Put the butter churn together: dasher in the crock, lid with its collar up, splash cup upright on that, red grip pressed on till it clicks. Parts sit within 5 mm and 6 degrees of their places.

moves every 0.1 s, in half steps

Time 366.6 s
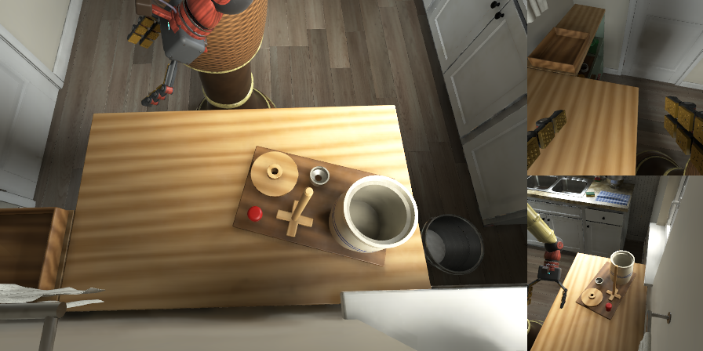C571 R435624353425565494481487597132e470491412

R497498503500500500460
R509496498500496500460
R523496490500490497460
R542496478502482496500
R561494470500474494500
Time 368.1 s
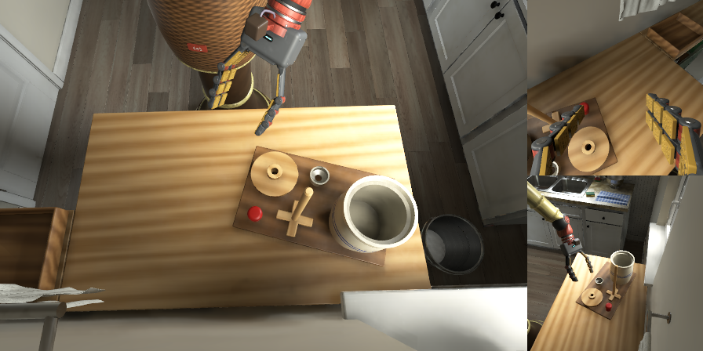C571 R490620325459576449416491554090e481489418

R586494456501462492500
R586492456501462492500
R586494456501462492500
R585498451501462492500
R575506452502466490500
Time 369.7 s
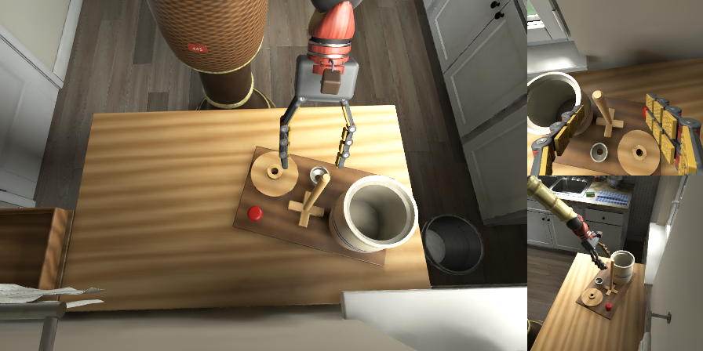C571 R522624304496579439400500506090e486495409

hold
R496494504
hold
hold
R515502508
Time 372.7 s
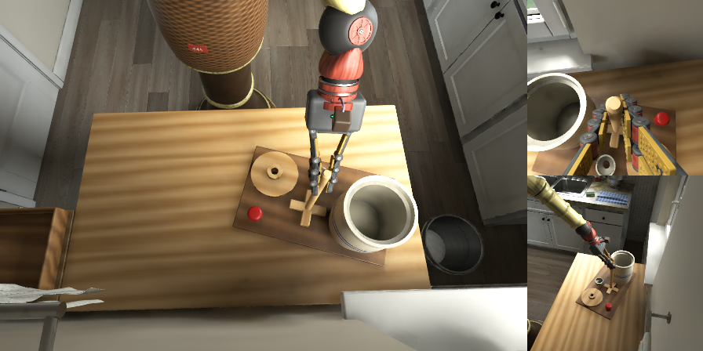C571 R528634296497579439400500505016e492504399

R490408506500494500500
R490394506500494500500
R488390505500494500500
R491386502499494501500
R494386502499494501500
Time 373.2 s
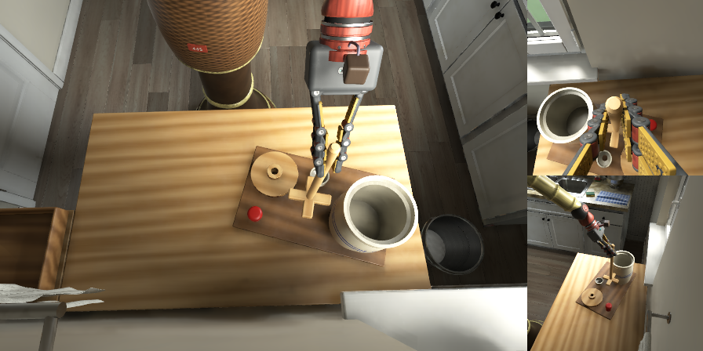C571 R526606297500579439400500499016e484489410

R509388498500494500500
R527396492500494500500
R559426482500494500500
R587458474500494500500
R602484468499494499500
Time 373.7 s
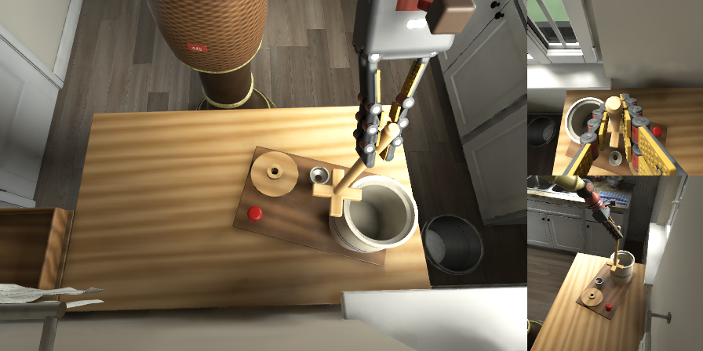C571 R540587292503580440400499494016e485486413

R602494468499492499500
R591498476
R573496483497494497500
R552494489
R532492493
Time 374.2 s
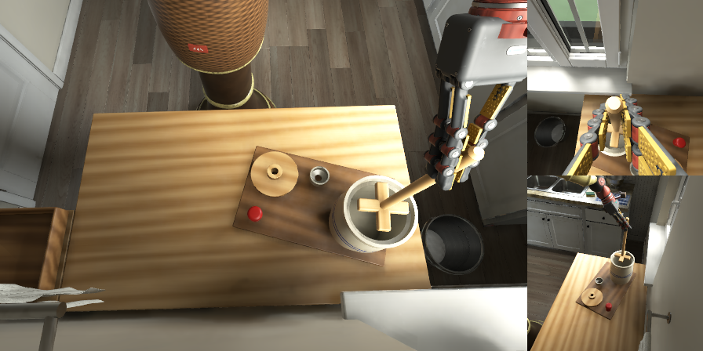C571 R562587285506580440401500489016e496494405

R514494498499498499500
hold
hold
hold
R497514503499500501500
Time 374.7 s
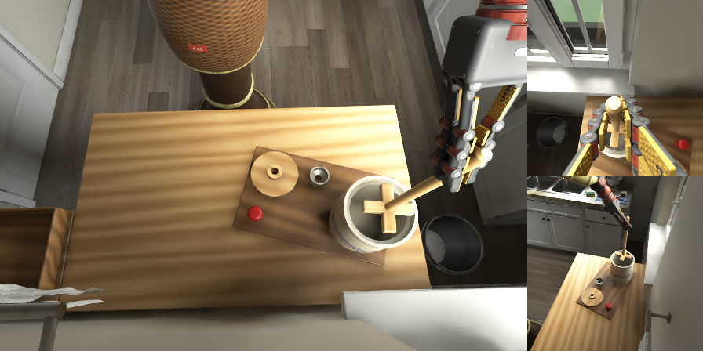C571 R563588285507580440401500489016e497495405

R497532503500500503500
R496554504
R497568503
R496582504
R497586505
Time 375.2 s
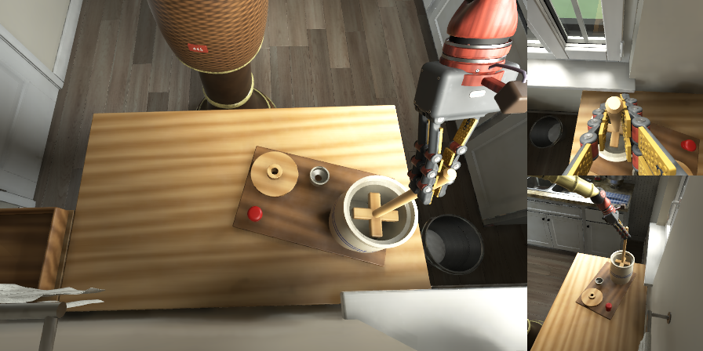C571 R563606284506580440401499489016e501500400

R495588507
R497586505
R497582505
R497576505
R498558504
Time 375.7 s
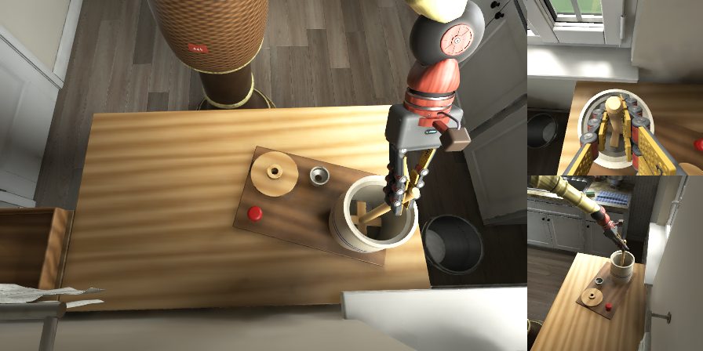C571 R563630285506580440401499489016e506510394

R498542504
R497528505
R496522504
R496512504
hold
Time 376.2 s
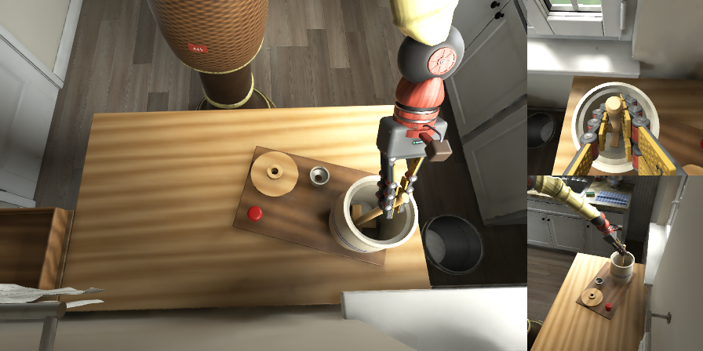C571 R563637285506580440401499489016e508515391

hold
hold
hold
R497496508
R495496512
R495496515
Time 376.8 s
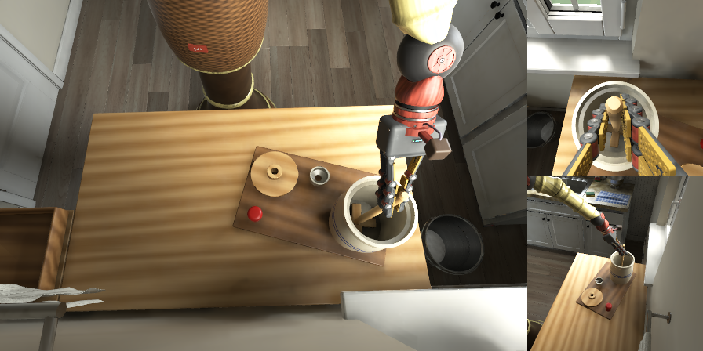C571 R562637286506580440401499489016e508515392

R494496514
R494498514
R494498514
R495500510
R497500505500500500514
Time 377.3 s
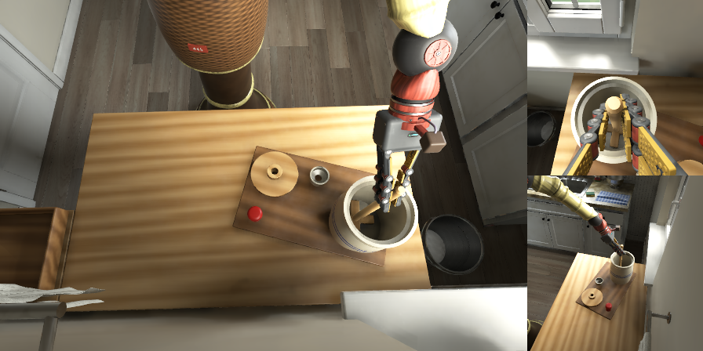C571 R562637288506580440401499489016e508514393

hold
hold
hold
R497498503
hold
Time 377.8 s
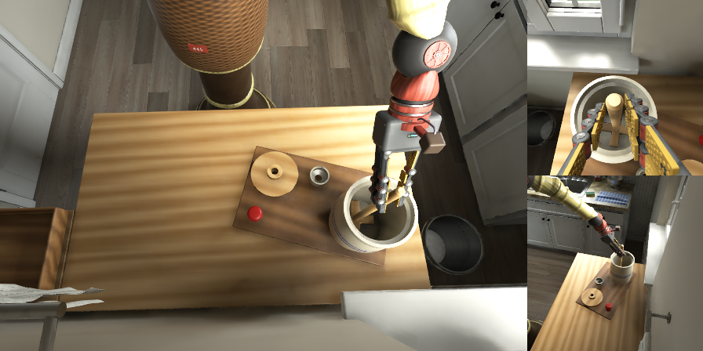C571 R562638288506580440401499488030e508514393

hold
hold
R498496504500500500470
hold
hold
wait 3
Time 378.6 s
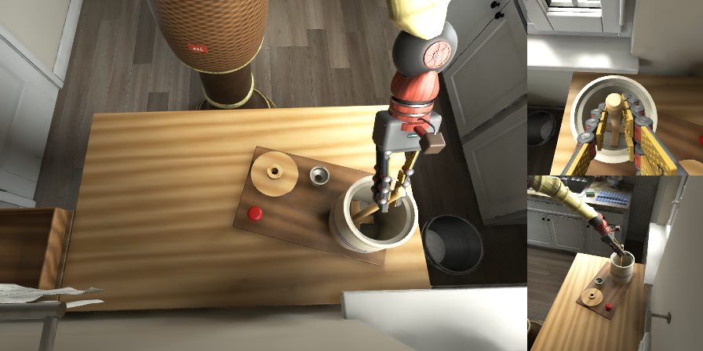C571 R562638288506580440401499488017e508514393

hold
hold
hold
hold
R499492501
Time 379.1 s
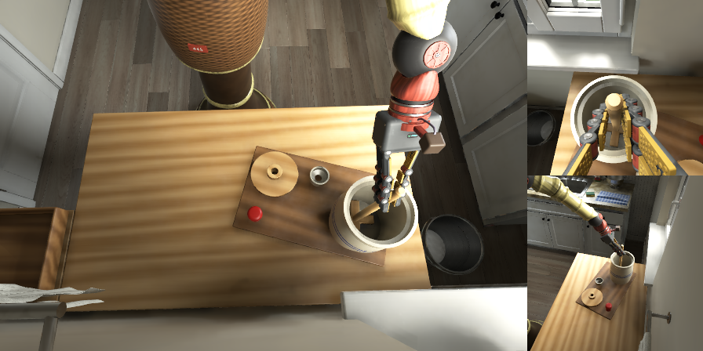C571 R562638288506580440401499488016e508514393

R500488497
R502488493
R502492487
R502494490
hold
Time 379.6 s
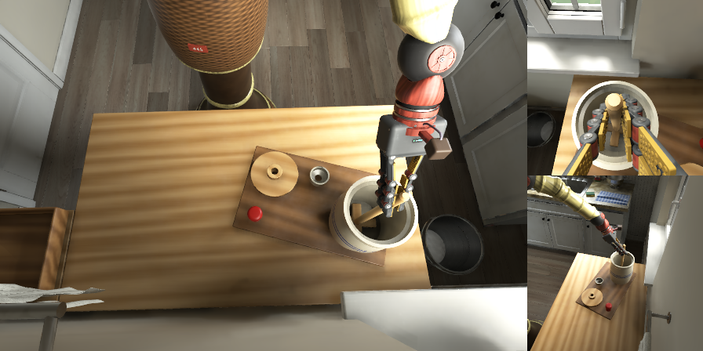C571 R563637285506580440401499489016e508515391

hold
R498494504
hold
R497498503
R498502504
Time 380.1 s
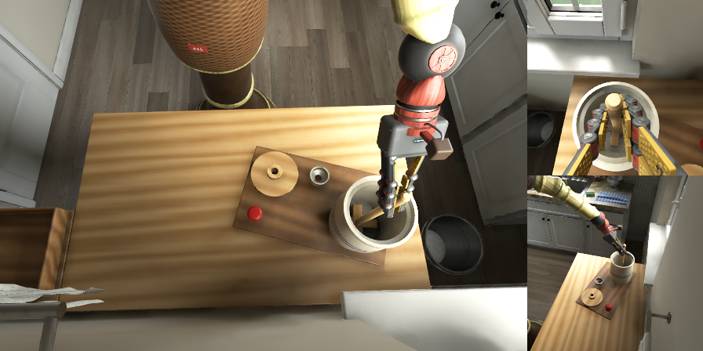C571 R563637285506580440401499488016e508515391

R498502504
R498500504
R498498504500500500513
hold
R497496503
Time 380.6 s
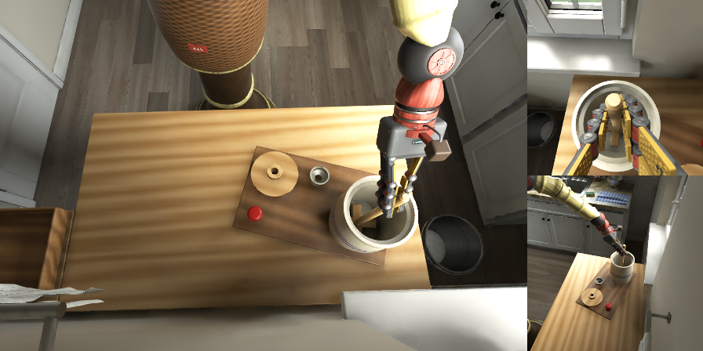C571 R563638285506580440401499489016e509516391

hold
hold
hold
hold
hold
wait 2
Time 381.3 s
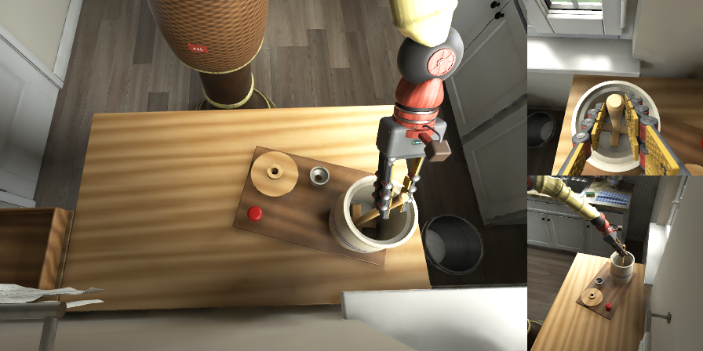C571 R563638285506580440401499489030e508516391

R494492524499500499540
R493490546499500499540
R483490571500500500540
R472494586501500501540
R449510588500504500540
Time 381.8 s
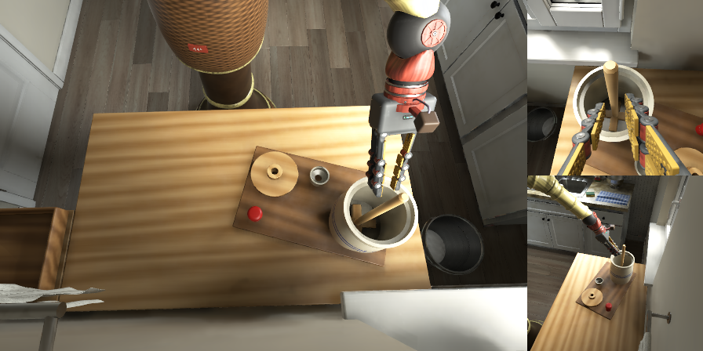C571 R560637298506580440401499488031e506509399

R427528578500508500540
R417542566503508500500
R414544557503508500500
R410548553503510500500
R409550548501510501500e480516502
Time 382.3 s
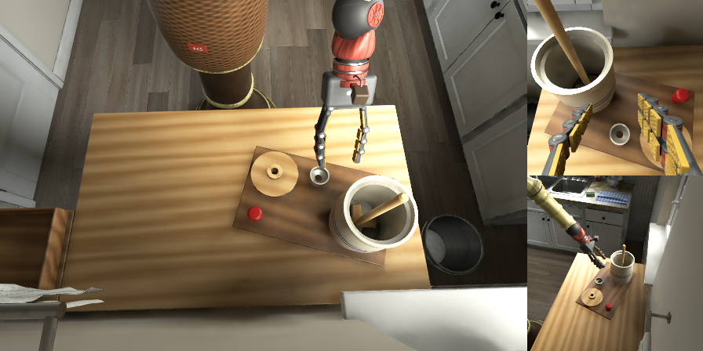C571 R538648316502580440400500496070e497509406

R410554543500510500500
R410556537500510500500
R410560532501510501500
R413564529503508500500
R429566523501508499500
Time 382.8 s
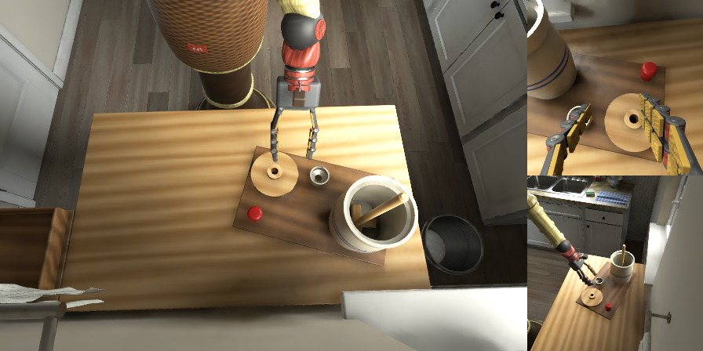C571 R515665325498581441400500504071e489517407

R444562518500508500500
R465548512
R483532507500504500500
R493514504
hold
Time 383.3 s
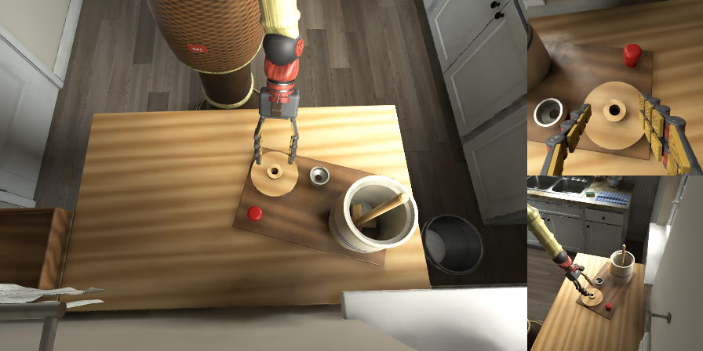C571 R507677327495581442400500509071e487526405

hold
hold
R499510499500500500491
R500526494
R501538492
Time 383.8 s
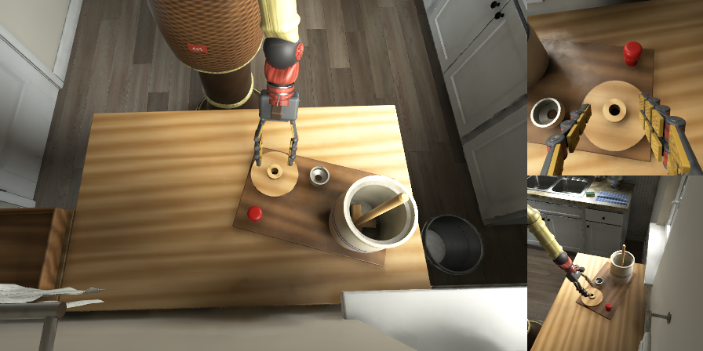C571 R507680326495581442400500509071e488529403

R499540490
R498534491
R497524497
R497516500
R499512499
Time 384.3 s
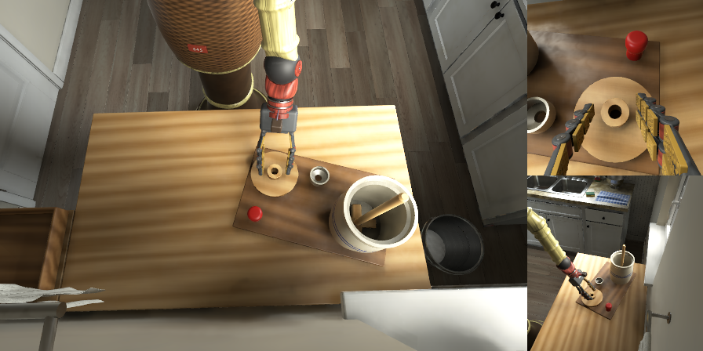C571 R507689323495581442400500509062e490537400

hold
R499500501
hold
R498496504500500500460
R499496501500500500460
R499498501500500500460
